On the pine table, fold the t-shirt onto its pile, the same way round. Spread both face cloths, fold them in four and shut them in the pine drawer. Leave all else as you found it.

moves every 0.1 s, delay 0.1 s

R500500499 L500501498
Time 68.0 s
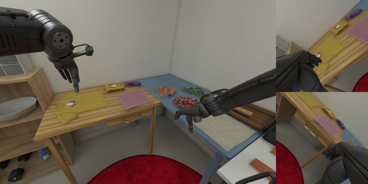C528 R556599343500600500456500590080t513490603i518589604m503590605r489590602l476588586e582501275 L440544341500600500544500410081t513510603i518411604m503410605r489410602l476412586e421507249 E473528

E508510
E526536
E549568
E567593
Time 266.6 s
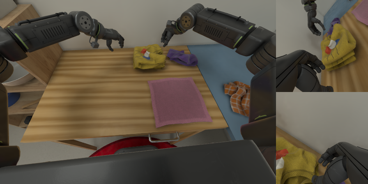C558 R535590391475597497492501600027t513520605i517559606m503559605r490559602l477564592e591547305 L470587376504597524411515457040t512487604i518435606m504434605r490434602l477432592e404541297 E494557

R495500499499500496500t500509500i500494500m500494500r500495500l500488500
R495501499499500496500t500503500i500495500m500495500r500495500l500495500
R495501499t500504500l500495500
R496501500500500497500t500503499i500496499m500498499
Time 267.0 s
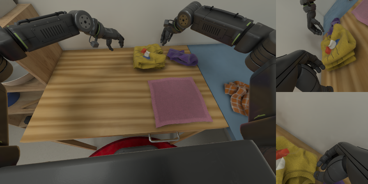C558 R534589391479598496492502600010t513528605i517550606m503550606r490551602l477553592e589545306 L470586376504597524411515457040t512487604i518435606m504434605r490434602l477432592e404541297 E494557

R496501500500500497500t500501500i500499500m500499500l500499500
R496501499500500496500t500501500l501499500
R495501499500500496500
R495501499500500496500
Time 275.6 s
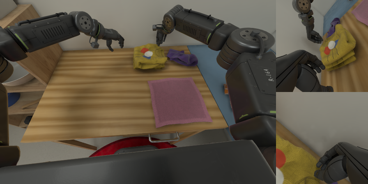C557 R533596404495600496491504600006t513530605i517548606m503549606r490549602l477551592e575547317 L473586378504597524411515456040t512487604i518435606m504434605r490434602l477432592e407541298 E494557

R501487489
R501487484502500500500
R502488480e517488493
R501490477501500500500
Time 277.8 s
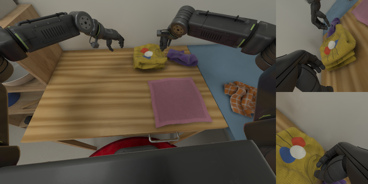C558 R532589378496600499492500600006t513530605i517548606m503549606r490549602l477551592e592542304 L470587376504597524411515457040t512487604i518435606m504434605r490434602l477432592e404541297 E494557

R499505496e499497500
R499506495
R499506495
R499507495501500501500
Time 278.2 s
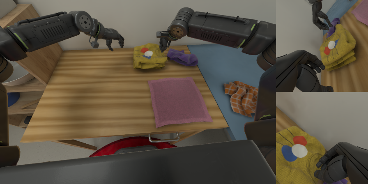C558 R531590377496600499492500600006t513530605i517548606m503549606r490549602l477551592e593541304 L470587376504597524411515457040t512487604i518435606m504434605r490434602l477432592e404541297 E494557

R499507495
R499507495
R499507495
R499507496
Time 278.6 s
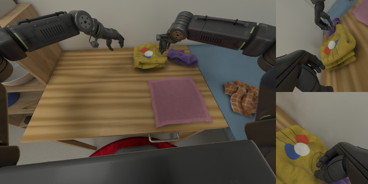C558 R531592376495600500492500600006t513530605i517548606m503549606r490549602l477551592e593542303 L470586376504597524411515457040t512487604i518435606m504434605r490434602l477432592e404541297 E494557

R499507496
R499508496
R499508496
R500508496
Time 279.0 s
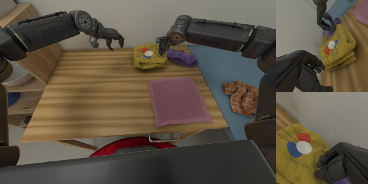C558 R531595375495600500492499600006t513530605i517548606m503549606r490549602l477551592e594543303 L470586376504597524411515457040t512487604i518435606m504434605r490434602l477432592e404541297 E494557

R500508497
R500508497
R500508498
R500508498
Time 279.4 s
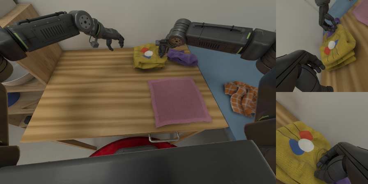C558 R531597374495600500492499600006t513530605i517548606m503549606r490549602l477551592e594544303 L470586376504597524411515457040t512487604i518435606m504434605r490434602l477432592e404541297 E494557

R500508498
R500508498
R500508498
R500508498
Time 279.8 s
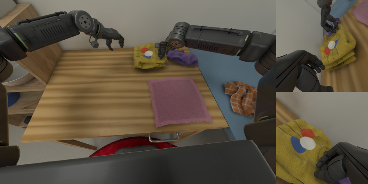C558 R531600374495600500492500600006t513530605i517548606m503549606r490549602l477551592e594545303 L470586376504597524411515457040t512487604i518435606m504434605r490434602l477432592e404541297 E494557

R500508498
R500508498
R500508497
R500508497
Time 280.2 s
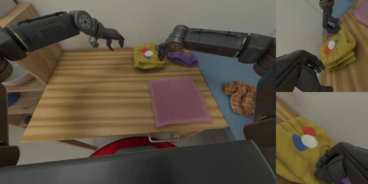C558 R531602373495600500492499600006t513530605i517548606m503549606r490549602l477551592e594546303 L470586376504597524411515457040t512487604i518435606m504434605r490434602l477432592e404541297 E494557

R500508496
R500507496
R500506496
R500505496
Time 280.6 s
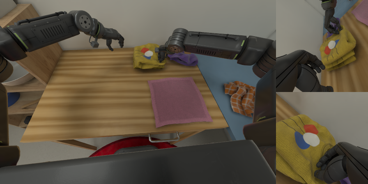C558 R531604373495600500492499600006t513530605i517548606m503549606r490549602l477551592e594548303 L470586376504597524411515457040t512487604i518435606m504434605r490434602l477432592e404541297 E494557

R500504497
hold
hold
hold
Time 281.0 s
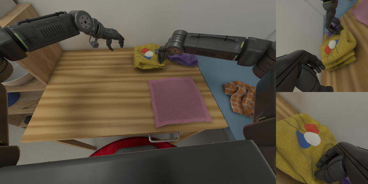C558 R531605372495600500492499600006t513530604i517548606m503549606r490549602l477551592e595548303 L470586377504597524411515457040t512487604i518435606m504434605r490434602l477432592e404541297 E494557

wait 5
R499500499t500498500i500502500m500502500r500502500l500502500 L497500496500498500500t500502500i500498500m500498500r500498500l500498500
R499498499t500493500i500508500m500507500r500507500l500506500 L493499493499497500500i500497500
R500496499t500487500i500513500m500513500r500513500l499512500 L488497489498494500500
R500494499t500481500i500517500m500513500r500517500l500513500 L485496486498492501500
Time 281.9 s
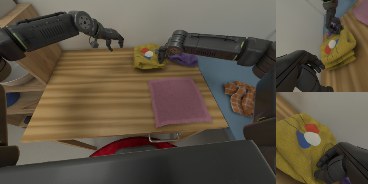C558 R531605372495600500492500600009t513528604i517550606m503551605r490551602l477553592e594548303 L469586376504597524412515455042t512488604i518433606m503433605r490433602l477431592e403541296 E494557

R500493499t500484500i500513500m500513500l500511500 L480495483497490501500
R500491499t500491500l500509500 L477494480496488501500
R500490500m500505500 L475493479496487501500e482482482
R501489500r500501500 L475493478496487501500e482480480
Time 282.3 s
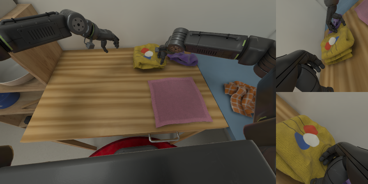C558 R531603372495600500492500600041t513512605i517566606m503565605r490567602l477566592e595547302 L464585372501598522416513448044t512489604i518432606m503432605r490432602l477430592e397537292 E494557

R501490500 L475493478496487501500
R501490499 L476494478496487500500
R501490499 L477494479496487500500
R501489500 L478494479496487500500
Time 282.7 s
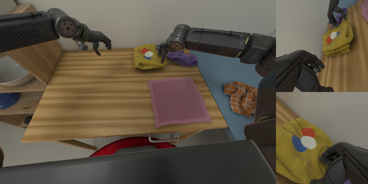C557 R534600374495600500491500600045t513510605i517568606m503568605r489568602l477570592e598545305 L458582366497598517426509433044t512489604i518432606m503432605r490432602l477430592e395531286 E494557

R502489500499500500500 L479493480496487500500
R502489500 L480493480496488500500
R503489500 L482493481497488499500
R503490500 L483494481497488499500
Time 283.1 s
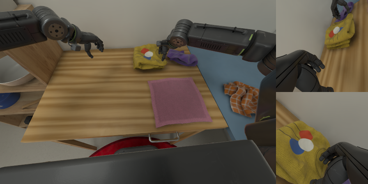C557 R534596375495600499491500600045t513510605i517568606m503568605r489568602l477570592e599544305 L450580359495599512437506423044t512489604i518432606m503432605r490432602l477430592e390529280 E494557

R506489502500499499500 L484494482497488499500
R510489503 L484494482497488499500e491494483
R515489504e505492495 L485493482497489499500e492494484
R519489505501498499500 L485493482497489499500e492495484
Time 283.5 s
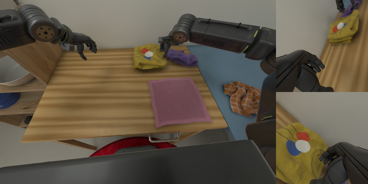C557 R536592375495600499490501600045t513510605i517568606m503568605r489568602l477570592e599543304 L445578353495600508448505415044t512489604i518432606m503432605r490432602l477430592e386528274 E494557

R523489506 L486493483497489498500e493496485
R527489508501497499500 L486494484497489498500e493497485
R531489509500497498500 L487494484497489498500e493499486
R534489510500497498500 L488494484498490498500
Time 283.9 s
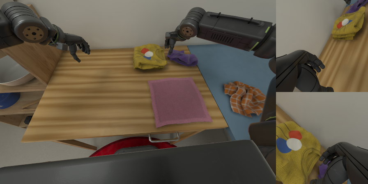C558 R540589375496600500489500599045t513510605i517568606m503568605r489568602l477570592e599541299 L437576347496600505459503409044t512489604i518432606m503432605r490432602l477430592e379527267 E494557

R537488511500497498500 L489494484498490498500
R538488511501496498500 L489494485498490498500
R535489510 L491494487498491498500
R531491508501497498500 L493495489498492498500
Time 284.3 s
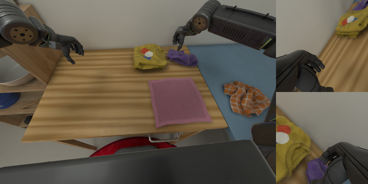C557 R553585381498600499485501599045t513510605i517568606m503568605r489568602l477570592e606540298 L436573344498600502469502405044t512489604i518432606m503432605r490432602l477430592e380527263 E494557

R525494507500498499500 L495496491499494499500
R519495505500498499500 L496497493499495499500
R511497503
hold
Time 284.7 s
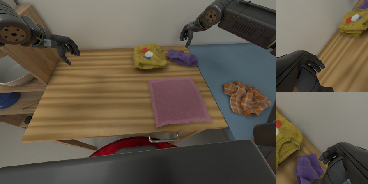C557 R563582384500600500481500598045t513510605i517568606m503568605r489568602l477570592e607541297 L434572340500600501478500402044t512489604i518432606m503432605r490432602l477430592e379527260 E494557

R502500500
hold
hold
hold
R500501497502500500500t500503500i500498500m500499500r500498500l500498500
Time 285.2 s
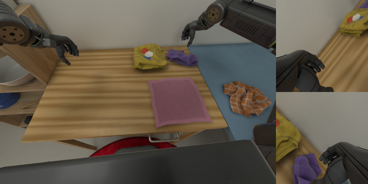C557 R565581385500600500481500598045t513510605i517568606m503568605r489568602l477570592e607541297 L434571340500600500480500402044t512489604i518432606m503432605r490432602l477430592e378527260 E494557

R500502495504499501500t500511499i500494499m500497499 L500501499
R501504494506499501500t500504500i500498500m500499500
R501505492508499502500t501512498i500494499m500496499
R501507491510499502500t500496500i500502500m500499500
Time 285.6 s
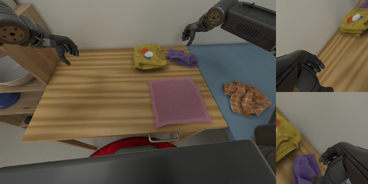C557 R565582384499600503480497598035t513517604i517564605m503566605r490567602l477568592e609541295 L434571340500600500480500402044t512489604i518432606m503432605r490432602l477430592e378527260 E494557

R501509490512499503500
R501510489513498503500m500501501
R500510489513498503500
R500511490513498503500m500501500
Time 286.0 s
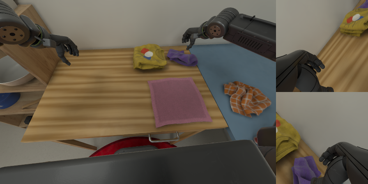C557 R565584381496598517479482596039t513514604i517565605m503565605r490566602l477568592e614544290 L434571340500600500480500402044t512489604i518432606m503432605r490432602l477430592e378528260 E494557

R499511491513498503500
R500512492512498503500
R500511493512498503500
R499512493512499503500
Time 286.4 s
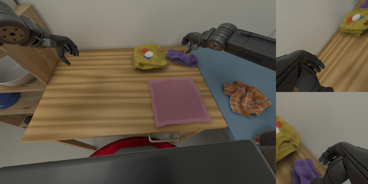C557 R565587380493595530478470593040t513513604i517565605m503566605r490566602l477568592e618548284 L434571340500600500480500402044t512489604i518432606m503432605r490432602l477430592e378528260 E494557

R499512494512499503500
R499513495512499503500
R499513496512498503500
R499514496512498503500
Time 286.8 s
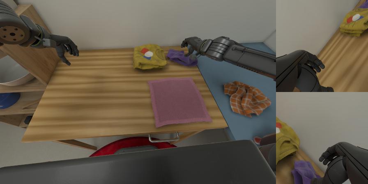C557 R565591378490589544478455587040t513513604i517565605m503566605r490566602l477568592e620551280 L434571340500600500480500402044t512489604i518432606m503432605r490432602l477430592e378528260 E494557

R499515496512498503500
R499516497512498504500
R498517499513498504500
R498519500513498504500e499518497
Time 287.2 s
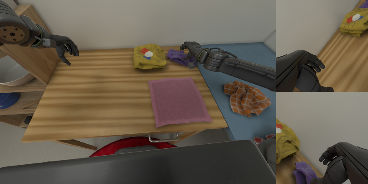C557 R564595378486583554478445580040t513513604i517565605m503566605r490566602l477568592e621556277 L434571340500600500480500402044t512489604i518432606m503432605r490432602l477430592e378528260 E494557

R498519500513498504500
R498518501512499503500
R498517501511499503500
R497515502508499502500
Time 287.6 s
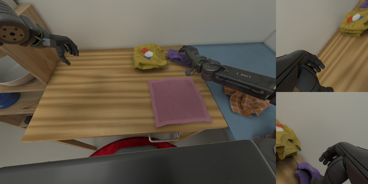C558 R561602376482573566480432570040t513513604i517565605m503566605r490566602l477568592e617563274 L431572339500600500479500402044t512489604i518432606m503432605r490432602l477430592e375528259 E494557

R496513503506499502500
R496510505
R496508507
R496506510
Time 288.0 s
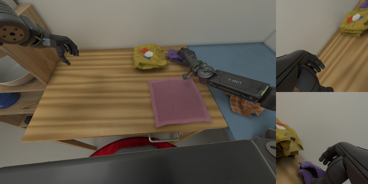C558 R560605378480569570481427566040t513513604i517565605m503566605r490566602l477568592e615569274 L431572339500600500479500402044t512489604i518432606m503432605r490432602l477430592e375528259 E494557

R495505512
R495504514
R495503515
R495503515
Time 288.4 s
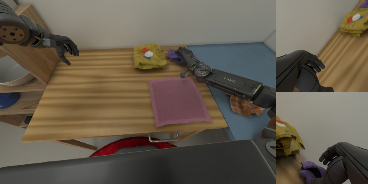C558 R558607382479568570481427566040t513513604i517565605m503566605r490566602l477568592e613572277 L431572339500600500479500402044t512489604i518432606m503432605r490432602l477430592e375528259 E494557

R495502514
R495502514
R495501513
R495501512
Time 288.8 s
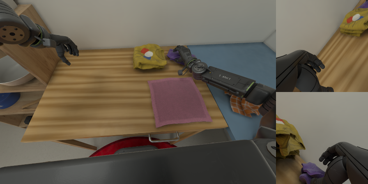C558 R557608387480568570481427566040t513513604i517565605m503566605r490566602l477568592e610574281 L431572339500600500479500402044t512489604i518432606m503432605r490432602l477430592e375528259 E494557

R496501510
R497501508
R498501505
hold
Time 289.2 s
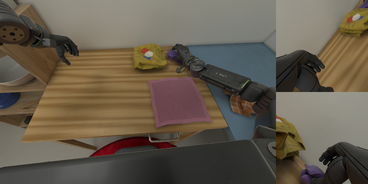C558 R556608391480568570481427566040t513513604i517565605m503566605r490566602l477568592e607575283 L431572339500600500479500402044t512489604i518432606m503432605r490432602l477430592e375528259 E494557

R500501501
hold
hold
hold
hold
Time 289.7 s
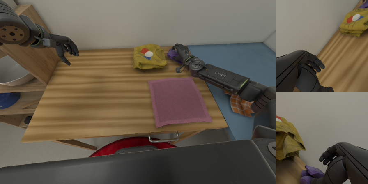C558 R555608392480568570481427566040t513513604i517565605m503566605r490566602l477568592e607575284 L431572339500600500479500402044t512489604i518432606m503432605r490432602l477430592e375528259 E494557

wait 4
R500502500t500505500i500495500m500495500r500495500l500497499
hold
R500502500m500495500r500495500l500496500
R500502500t500504500i500495500m500495500r500494500l500494500
Rt500504500i500495500m500495500r500494500
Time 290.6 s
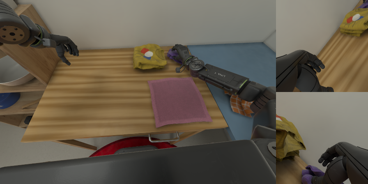C558 R556608392480568570481427566031t513517604i517561605m503561605r490561602l476564592e607576284 L431572339500600500479500402044t512489604i518432606m503432605r490432602l477430592e375528259 E494557

R500502500m500495500r500494500l500495500
R500502500t500504500i500495500m500495500r500494500l500495500
R500502500t500504500i500495500m500495500r500494500l500495500
R500502500t500504500i500495500m500495500r500494500l500495500
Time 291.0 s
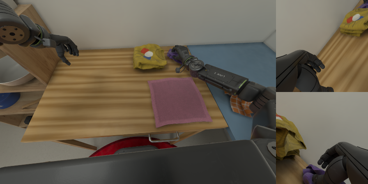C558 R556609392480568570481427566021t513521604i517555605m503555605r490554603l476557592e606576284 L431572339500600500479500402044t512489604i518432606m503432605r490432602l477430592e375528259 E494557

R500502500t500504500i500495500m500495500r500494500l501495500
R500502500t500504500i500495500m500495500r500494500l501495500
R500502500t500504500i500495500m500495500r500494500l500495500
R500502500t500505500i500495500m500495500r500494499l500495500
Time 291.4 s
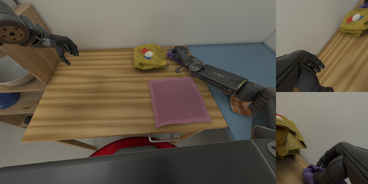C558 R555609392480568570481427566012t513525604i517550605m503550605r489547603l477552592e606576284 L431572339500600500479500402044t512489604i518432606m503432605r490432602l477430592e375528259 E494557

R500503500t500505500i500495500m500495500r500494499l500495500
Rt500505500i500494500m500495500r500494500l500495500
Rt500506500i500494499m500494500r500496500l500495500
R500502499t500507499i500494498m500493499l500495500
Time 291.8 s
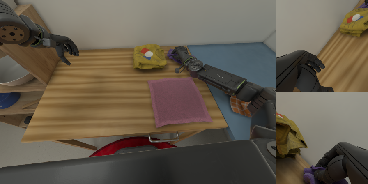C558 R555610393480568570481427566003t513529605i517544606m503545606r489540603l477545592e606577285 L431572339500600500479500402044t512489604i518432606m503432605r490432602l477430592e375528259 E494557

R500503500t500506499i500496499m500495499l500495500
Rt501514496i500493498m501494497
Rt502523491i499489495m501492495
R500501499t503529487i498485493m501490494
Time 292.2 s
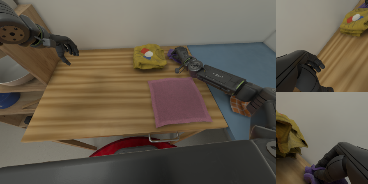C558 R555610393480568570481427565001t513529606i518542606m503543607r489539602l476540592e605577285 L431572339500600500479500402044t512489604i518432606m503432605r490432602l477430592e375528259 E494557

hold
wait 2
R500498499
R501496499499500499500
R501492498
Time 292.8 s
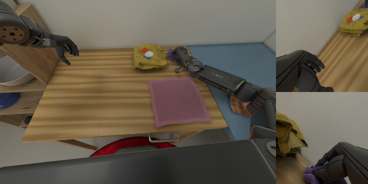C558 R555610393480568570481427566000t513532605i519543606m501542606r489539602l476539592e605577285 L431572339500600500479500402044t512489604i518432606m503432605r490432602l477430592e375528259 E494557

R502489498498500499500
R502486497497500499500
R502483496496500499500
R503481495495500499500
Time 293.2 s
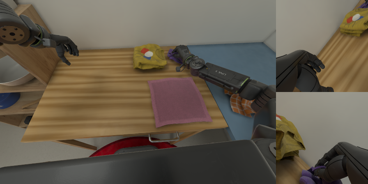C558 R556607392480570569480428567000t513532605i519543606m501541606r489538602l476539592e607574285 L431572339500600500479500402044t512489604i518432606m503432605r490432602l477430592e375528259 E494557

R503480495495500499500
R503480495495500499500
R502480495495500498500
R502480495495500498500
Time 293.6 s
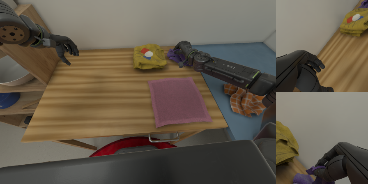C558 R556602391481573565480432570000t513532605i519543606m501541606r489538602l476539592e609566285 L431572339500600500479500402044t512489604i518432606m503432605r490432602l477430592e375528259 E494557

R502480495495500498500
R502480494495500499500
R502481494495500499500e503471501
R502481494495500499500e502473501
